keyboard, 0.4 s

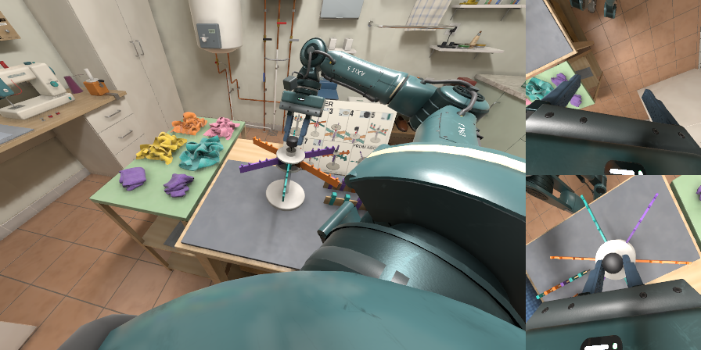R 89 280 441, -19 91 -36, -88 0 47, 33. L -409 36 31, 0 100 0, -74 0 -67, 110. Base. Head -42 44. Camera 542, 0 69 72, 100 0 0

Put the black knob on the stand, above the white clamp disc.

R> f7 x33
